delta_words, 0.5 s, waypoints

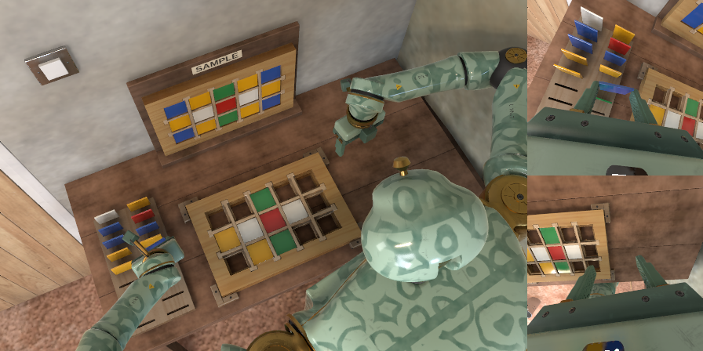R 195 1159 624, -1 100 0, 84 1 54, 72. L -285 1253 388, -22 83 52, 85 -10 52, 55. Base. Camera 1384, -2 91 42, 100 2 0

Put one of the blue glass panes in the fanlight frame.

R right 0 L right 70 up 23 near 7 tipnear 12 ccw 28 tipright 30 close 10 B500500500
